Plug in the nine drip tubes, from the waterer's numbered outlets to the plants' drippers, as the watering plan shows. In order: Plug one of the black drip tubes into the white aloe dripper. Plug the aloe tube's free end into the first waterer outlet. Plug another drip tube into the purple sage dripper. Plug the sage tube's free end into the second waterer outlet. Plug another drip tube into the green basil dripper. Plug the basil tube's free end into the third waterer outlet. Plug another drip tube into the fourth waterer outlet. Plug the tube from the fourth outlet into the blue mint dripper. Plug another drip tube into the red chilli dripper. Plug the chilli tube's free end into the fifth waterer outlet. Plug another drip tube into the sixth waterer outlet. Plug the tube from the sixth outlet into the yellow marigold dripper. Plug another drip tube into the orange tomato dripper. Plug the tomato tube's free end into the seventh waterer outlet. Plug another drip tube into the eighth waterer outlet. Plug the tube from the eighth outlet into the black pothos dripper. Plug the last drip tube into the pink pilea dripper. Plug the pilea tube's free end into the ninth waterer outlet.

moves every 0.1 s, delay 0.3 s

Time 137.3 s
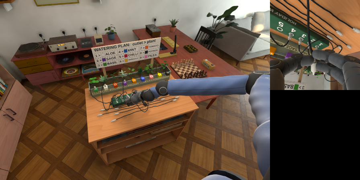C546 R492684405449570550435507425000t500486659i515503660m485512660e639594347

R528493517501509518500e524505471
R515496510494513521500e514510479
R505498504483519526500e507512486
R499499499474524530500e503512490
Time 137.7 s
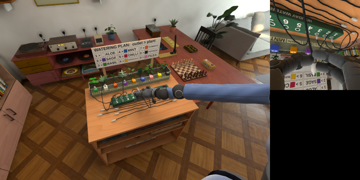C546 R509679417442556559425490435000t500486659i515503660m485512660e656593332

R498500498471525531500
R499499498471525531500
R499499499470525530500
R499499499470524530500e501508494
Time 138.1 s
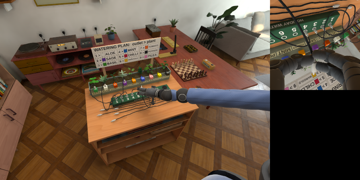C546 R512678419439550562423445468000t500486659i515503660m485512660e660597325

R499499499470524531500
R499499499470525531500
R499499498470525531500
R498498499470525530500e500508494
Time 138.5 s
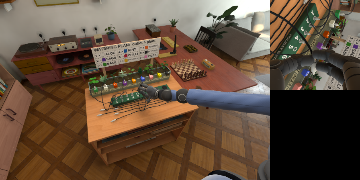C546 R512679419439549562454414524000t500486659i515503660m485512660e660602322

R499498499477519524500
R499498499489509512500
R499499499
R498498499500500500500t500515491i500489494m500487493
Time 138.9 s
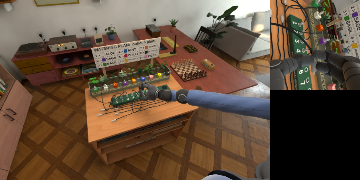C546 R512679419439549562509426567000t500486659i515503659m485512660e661607319

Rt500511493i500492495m500490495
Rt500508495i500495497m500493496
hold
hold
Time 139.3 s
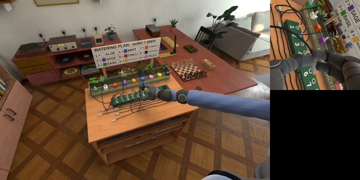C546 R512679419439549562516431571000t500486659i515503660m485512660e661608318

Ri500494497m500492496
R499498498
hold
hold
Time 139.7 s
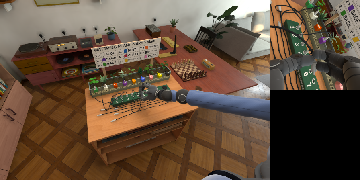C546 R512679419439549562516431571000t500486659i515503660m485513661e661608318

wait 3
R505496507498504507500
R511493516495508514500
R519491528494508517500t500509495m500491496
R524487538495508517500t500510494i500492496m500490495e504499496
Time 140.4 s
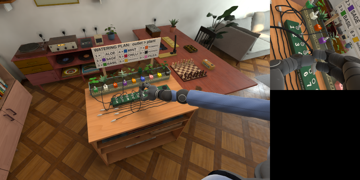C546 R512678419438549562517431571000t500486659i515503660m485512661e661608318

R524488546495508517500i500493496e499501501
R518490549495507518500i500492496e492508505
R510494552495506518500t500512493i500491495m500489495e484514510
R504497553495506518500t500513492i500490494m500488494e478519515
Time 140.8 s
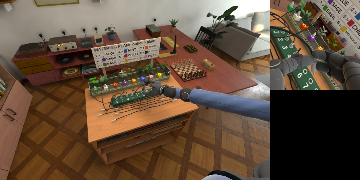C546 R521674433436539566541445572000t500486659i515503660m485512661e662608316

R499500553494506518500t500515491i500489493m500487493e472523517
R496503552494506518500t500516489i500488492m500486492e466527519
R492509547494505518500e462530518
R490515540494505517500e460533515
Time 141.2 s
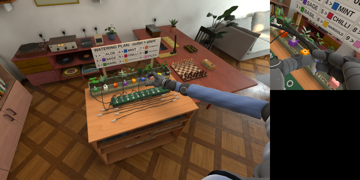C546 R525672455432526569559465572000t500486659i515503660m485512661e656613320

R488518528494504518500e461534509
R488519516495504517500
R491515508496503513500
R494509503498502508500
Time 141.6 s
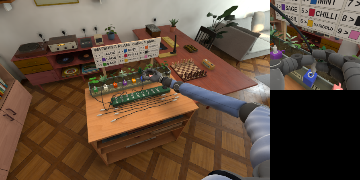C547 R522677475431515571570489571000t500486659i515503660m485512660e642624327

R497503501499501504500t500515490i500489493m500487493
Rt500512493i500492495m500490495
Rt500508495i500494497m500493496
hold
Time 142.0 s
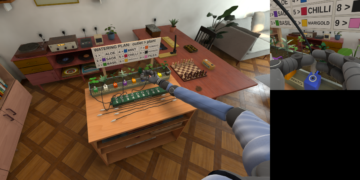C547 R520683479431507572572505569000t500486659i515503660m485512660e631635327

hold
Rm500492496
hold
hold
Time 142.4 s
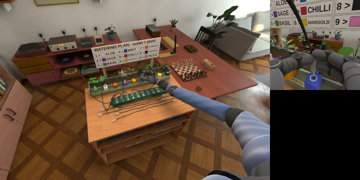C546 R519683479431507572572506569000t500486659i515503660m485512661e630635327

R500499498
R501500497
R501502497
R500503498
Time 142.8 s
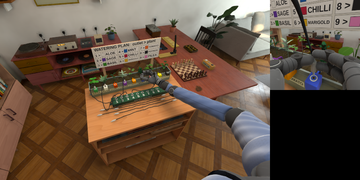C546 R519683479431507572572506569000t500486659i515503660m485512661e630635327

R499503499
R499503499
R499503499
R499504498
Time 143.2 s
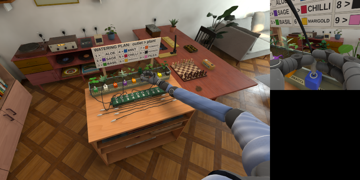C546 R520685478431507572572506569000t500486659i515503660m485512661e630636326

R500505498501500500500
R500507498t500510494i500493496m500491496
R499507498t500512493i500492495m500490495
R499508498t500513492i500491494m500489494
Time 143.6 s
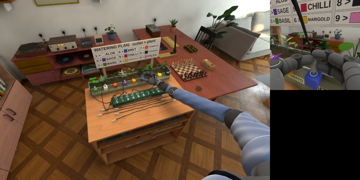C546 R520686478431507572572506569000t500486659i515503660m485512661e630637326

R499508498t500515491i500490493m500487493
R499508498t500516490i500488493m500486493
Rt500517489m500486492
hold
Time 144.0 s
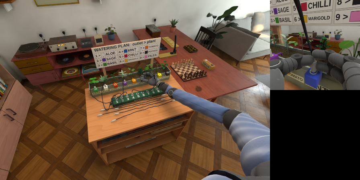C546 R520688479431506572572505569000t500486659i515503660m485512661e628638327

Ri500488492
hold
hold
hold
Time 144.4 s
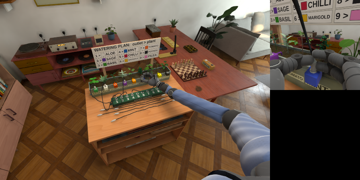C546 R520689479431506572572505569000t500486659i515502660m485512661e628639327

R500502498t500516490i500489493
R500499498t500511493i500496496m500492495
R501499496t500500498i500509499m500502498e502498500
R505498494t500492501i500517500m500509499e506497498
R512495490500501497500t500490501i500518501m500510500e514492496
R519492488500500493500t500491501i500514501
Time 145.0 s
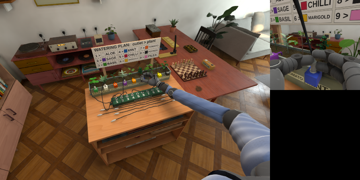C546 R520688478431506572572505569000t500486659i515503660m485512661e628638326

R527487492500499488500t500496499i500506501m500504501
R533486496499499483500t500500498m500501500
R536484499499498481500t500501499
R536485499498497481500i500499500e529458505
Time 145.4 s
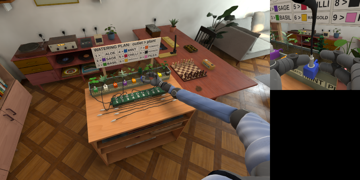C547 R526687475432511572573500569023t500476660i515522660m485521660e635634324

R536489495498497481500e527459503
R537492489498496481500e525463499
R535498482498496481500e523467496
R532501479498495482500
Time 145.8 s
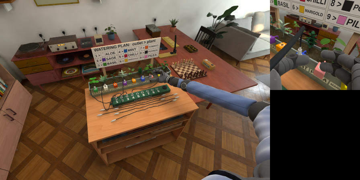C546 R542681475436530571569482570023t500476659i515522660m485522660e648619324

R529504476497494482500
R528505475496494482500
R525508474496494482500
R523509472496493482500
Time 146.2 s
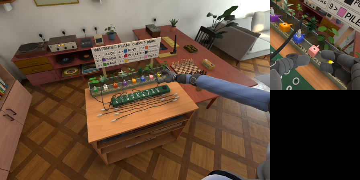C546 R556682467442548566558467574023t500476659i515521660m485522660e659604322

R523510472496492482500
R522510472496492483500e508482498
R522511472495491483500e505484501
R521512472494491483500e503487502
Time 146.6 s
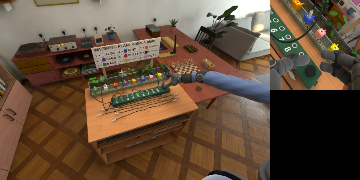C546 R568687456452565559541457581023t500476659i515521660m485522660e666595319

R521514473494491484500e501490503
R519516473494490485500e500491504
R518519474494490484500e496496508
R516522477493490485500
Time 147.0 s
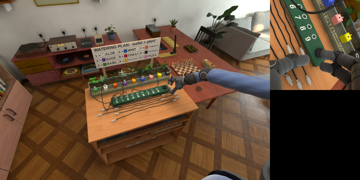C546 R578693444463579549519455587023t500476659i515521660m485522660e669588318

R513527482492490485500
R509531487492489485500
R503530493492489486500
R499528497492489487500
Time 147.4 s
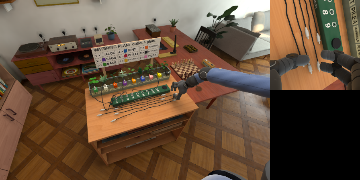C546 R587703434475589537497461592023t500476659i515521660m485522660e669585319

R497522500492489487500
R497516500491489487500e466503536
R497509501493492490500e472503528
R497505501496495494500e480503519
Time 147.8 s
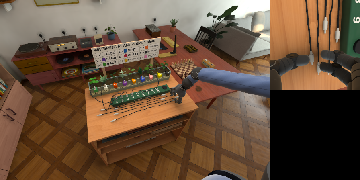C546 R589716431488596524475474593023t500476659i515521660m485522660e661588328

R499502499498498497500e489503510
hold
hold
hold
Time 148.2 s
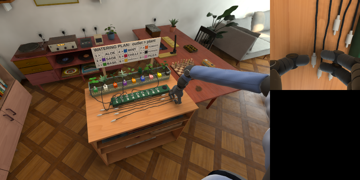C547 R589721430497599515463485592023t500476659i515521660m485522660e651589338

hold
R498503499
R498507499t500502499i500498499m500498499
R498511499t500502500i500498500m500498500
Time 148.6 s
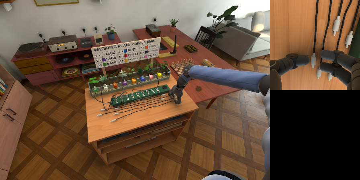C546 R589720431498599514463486592023t500476659i515521660m485522660e650589339

R499512500t500503499i500498499m500498499
R499510499t500503500i500497500m500497500
R499505498t500504500i500495500m500495500
R499502499
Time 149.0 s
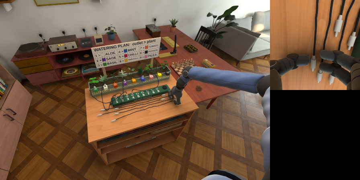C546 R589724431498599514463486592020t500478658i515520660m485520660e649591340

Rt500503500i500495500m500496500
R499500499t500503500i500495500m500495500
Ri500495500
Rt500503501i500495500m500495500
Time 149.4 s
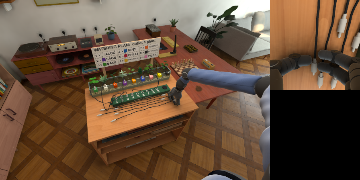C546 R589727431498599514463486592011t500482658i515516660m485516660e648593340

Rt500500501i500495500m500501500
Rt500498501i500495500
Ri500495500
Ri500495500
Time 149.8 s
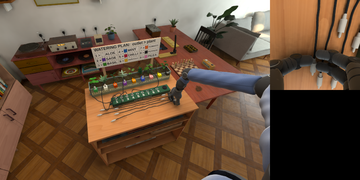C546 R589727431498599514463486592004t500485658i515510660m485513660e648593340

Rt500503499i500498498m500497499
hold
R499499499i500499498
R499496499
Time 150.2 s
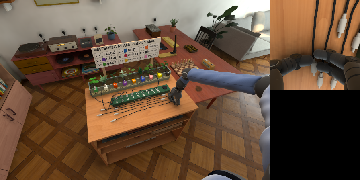C546 R589727431498599514463486592004t500484658i515506661m485514660e648593340

R499493499t500502500
R499487499
R499484499
R499488499t500503499m500498499
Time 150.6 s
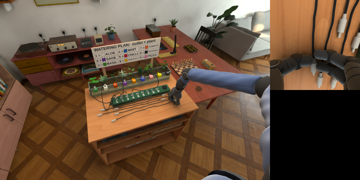C546 R589727431498599514463486592002t500485657i515507660m485513660e648593340

hold
Ri500497499
hold
R500498499
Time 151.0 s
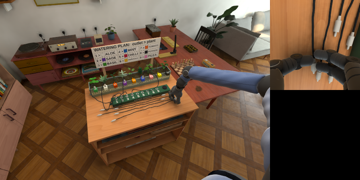C546 R588722431498599515463486592001t500486658i515507660m485513660e650591339

R500493499501502501500m500497499
R499487498503504503500
R500478498505507505500
R500469497506508507500e522487482
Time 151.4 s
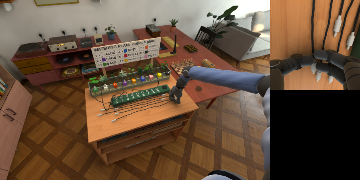C547 R589722431498599514463486592001t500486658i515506660m485513660e649591339

R499456498507509508500t500503498i500497498m500497499
R496447499507510509500t500504498i500496498
R490444500507510509500m500496499
R484446502506509509500t500505498i500495498m500496498
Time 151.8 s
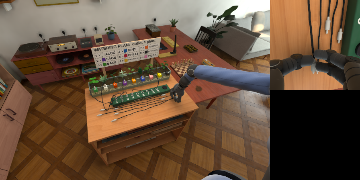C547 R588712431492597522474476594001t500486658i515506660m485512660e656587333

R473452505506509510500m500495498e509489492
R465458507506509510500t500506497i500495497
R458464508506509510500t500507496m500494497
R454470508505509510500i500494496
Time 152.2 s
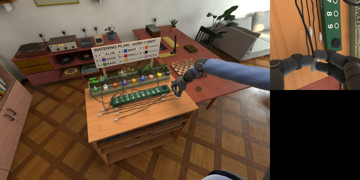C546 R584689432484593534492465593000t500486658i515505660m485512660e666581325

R450473509506509511500t500508496m500493497
R449476509506508511500i500493496e490507510
R449479509505508511500t500509495m500492496e488508512
R447481509505508512500i500492496e486513512
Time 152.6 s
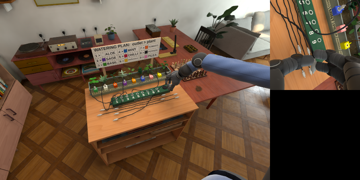C546 R565675436476587544510458590000t500486658i515505660m485512660e666579326

R447483509505507512500t500510494i500492495e485515512
R447483510505507512500m500491495e483516513
R447485509505507512500t500511494i500491495m500490495e482517513
R446486508505507512500e480519513
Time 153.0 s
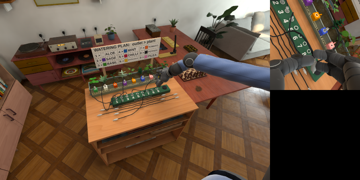C546 R543667441468578553528455584000t500487659i515505660m485512660e660583331

R446485509505507513500t500512493i500491494m500489495e478521513
R446487509505507513500i500490494e478522512
R446489508504506513500t500513492i500490493m500488494e475524512
R445489507504506513500i500489493e473525512
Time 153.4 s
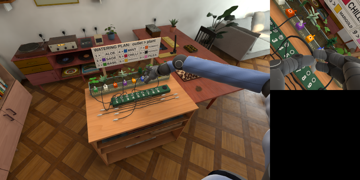C546 R521660445461569561545456578000t500487659i515504661m485512660e652590338

R444492506504505514500t500514491m500487493e471527511
R444494506504505514500e469529509
R444498505504505514500e467531508
R444504502504505514500t500515490i500488492m500486492e465534506
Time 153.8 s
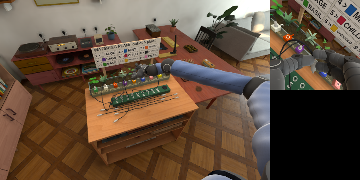C546 R498656449455558568559463571000t500487659i515504660m485512661e640599344

R446513499504504514500e464538502
R450521498504504514500e463540497
R458531499504504514500e465541493
R467537502504503515500e468540490
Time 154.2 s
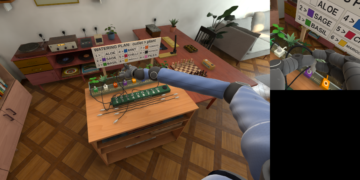C547 R475656452450545574571473565000t500487659i515504660m485512661e626611348

R479537505504503515500e473537487
R488534506503503515500e477534485
R493529505503502515500e480530485
R495523504503501514500
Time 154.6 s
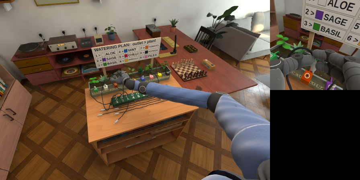C546 R458669453445532578578487561000t500487659i515504660m485512660e611627347

R497516503503501510500
R498510501502501506500m500487493
R499504500501501503500
Rt500516490i500488492m500486493
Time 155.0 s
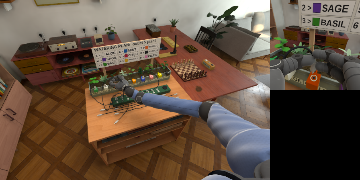C546 R455680456442518580581501558000t500487659i515504660m485512660e603640341

hold
Rm500486492
hold
hold
